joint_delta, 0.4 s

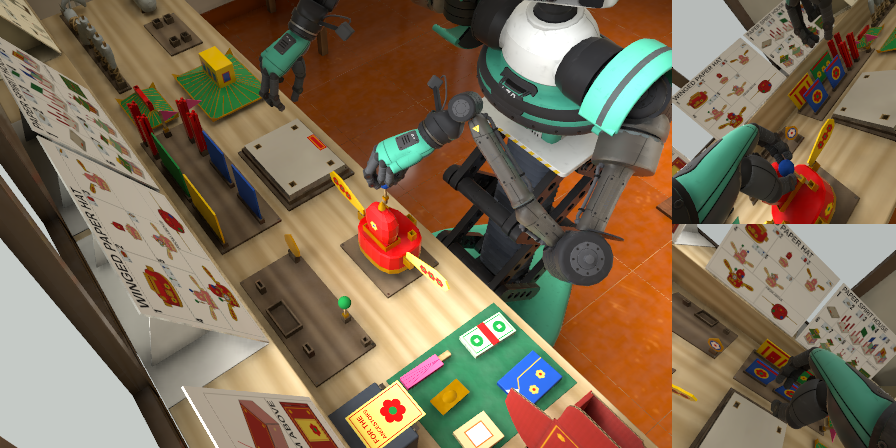R joints 97 76 -70 123 -108 78 -134, 492 -268 264, 6 0 -100, 100 1 6, 22, tips 15 28 125, 24 65 125, 6 65 125, -10 40 66, -21 39 60. L joints 58 25 -54 132 29 -97 50, 422 -25 183, 15 -8 -98, -90 40 -17, 20, tips 16 -30 124, 24 -64 125, 7 -66 126, -10 -40 63, -21 -39 57. Torso joints 235. Base. Camera 921 594 1057, -32 -53 -79, -82 57 -5

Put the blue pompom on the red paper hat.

R500500500500500500500501t500501500i500500500r500500499l500500500 L487513490516477517503485t500497499i500501500m500502500r500500501l500500500 B500500500
